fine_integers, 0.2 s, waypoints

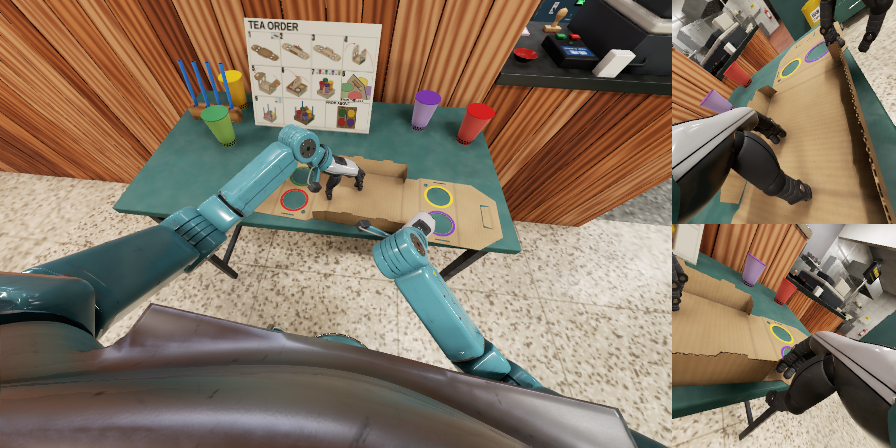R 446 -116 25, 25 0 -97, 75 -63 20, 31, tips 15 24 124, 21 69 125, 4 70 125. L 561 72 16, 0 0 -100, -57 82 0, 79, tips 16 -1 125, 21 -97 126, 4 -94 125. Base. Camera 146 13 533, 50 10 -86, 20 -98 0
44620,-11610,2451,27217,12903,3461,3082,1521,2367,12422,2110,6934,12499,438,6965,12510,56112,7154,1575,-9448,29929,-67,7931,1551,-113,12464,2114,-9692,12644,412,-9396,12475,0,0,0

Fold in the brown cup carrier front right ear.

45971,-10919,2964,25704,16613,1862,3159,1538,2369,12459,2119,7053,12558,442,6921,12519,55956,7387,802,-9437,29984,27,8810,1493,417,12384,2142,-9695,12413,406,-9741,12526,31,-3,0
